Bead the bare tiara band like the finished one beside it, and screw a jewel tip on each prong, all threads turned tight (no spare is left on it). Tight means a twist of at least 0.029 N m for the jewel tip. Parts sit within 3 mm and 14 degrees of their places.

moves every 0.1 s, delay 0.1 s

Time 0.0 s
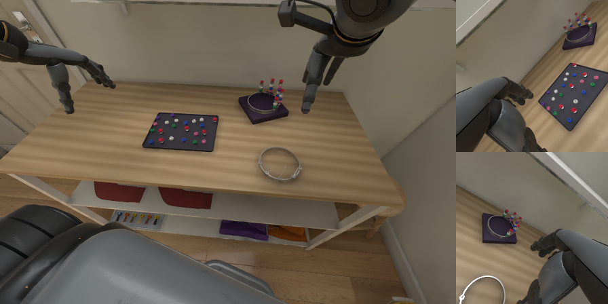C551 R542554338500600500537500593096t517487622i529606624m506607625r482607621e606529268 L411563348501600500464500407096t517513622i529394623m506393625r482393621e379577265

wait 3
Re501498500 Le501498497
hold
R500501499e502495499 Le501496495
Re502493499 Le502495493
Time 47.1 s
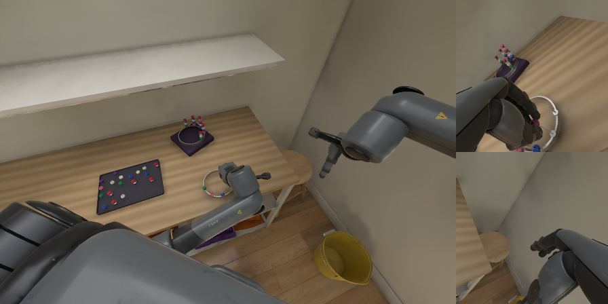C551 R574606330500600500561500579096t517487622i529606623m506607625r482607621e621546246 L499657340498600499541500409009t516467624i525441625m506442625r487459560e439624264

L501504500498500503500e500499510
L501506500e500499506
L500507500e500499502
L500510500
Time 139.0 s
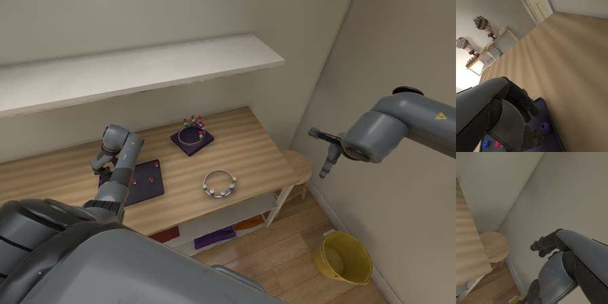C551 R574606330500600500561500579096t517487622i529606623m506607625r482607621e621546246 L364669360500600500589500545023t517473623i525434625m506434624r487460567e419612287

L499511501
L500510500500501500500
L500508500
L500506500
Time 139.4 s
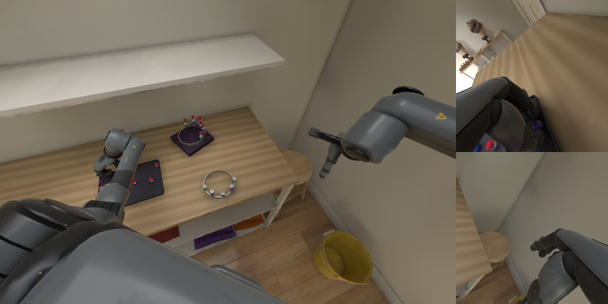C551 R574606330500600500561500579096t517487622i529606623m506607625r482607621e621546246 L364674361500600500591500541023t517473623i525434625m506434624r487460567e419612287

hold
L500501500
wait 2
L500501500t500498500i500503500m500502500
Lt500496500i500505500m500504500
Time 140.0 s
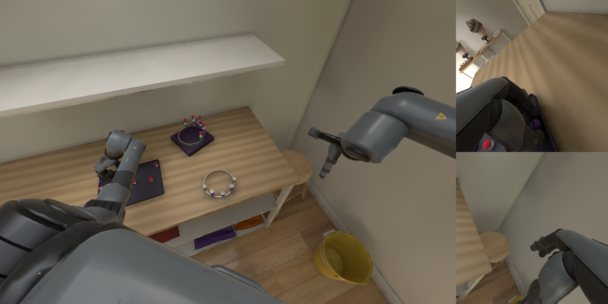C551 R574606330500600500561500579096t517487622i529606623m506607625r482607621e621546246 L364675361500600500591500541023t517473623i525434625m506434624r487460567e419612287

Li500505500m500504500
Lt500497500i499506500m500504500
Lt500497500i499506499m500504500
Lt500497500i499506499m500504500
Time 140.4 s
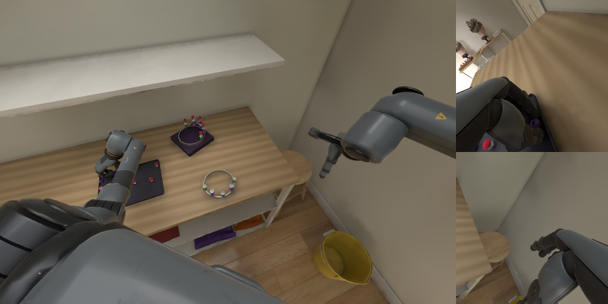C551 R574606330500600500561500579096t517487622i529606623m506607625r482607621e621546246 L364675361500600500591500541015t517469623i525439625m506438624r487460567e419612287

Lt500501500i500501499m500504500
Lm500505500
Lm500505500
L500499500t500498500m500499500
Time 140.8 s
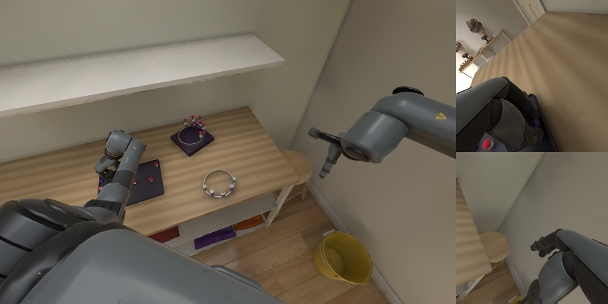C551 R574606330500600500561500579096t517487622i529606623m506607625r482607621e621546246 L364675361500600500591500541012t517470623i525441624m506443625r487460567e419612287

L500492500t500494499i500502500m500500499r500500498
L504485499500501500500m500500499r500500497
L521483495500506500500t500496499m500502499
L540484491500511500500r500500497
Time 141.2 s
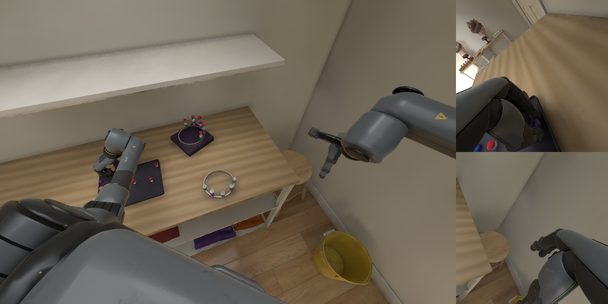C551 R574606330500600500561500579096t517487622i529606623m506607625r482607621e621546245 L364672360500600500591500540010t517468623i525441625m506443624r487460565e419613286

L555486487500515500500e510516463
L564489485500517500500t501497499i500503499r500499498e512514462
L566492484500518499500t501496499m500503499r500499498e514512464
L566493485500518499500r500499498e514509469
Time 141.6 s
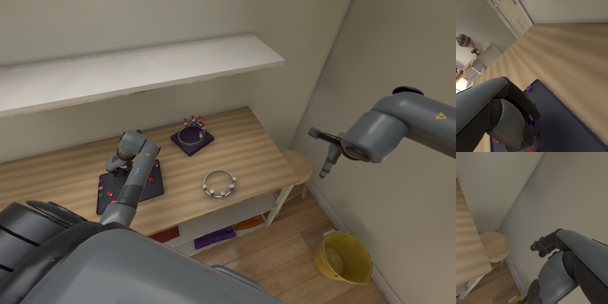C551 R574606330500600500561500579096t517487622i529606623m506607625r482607621e621546246 L386666356499600500598501520010t516469623i525441625m506444624r487460562e423619271

L567492485499518499500i500503499m500502499e513506473
L567492485499518499500t501495499e512504476
L566492485500518499500e511503479
L566492485500518499500e510502483
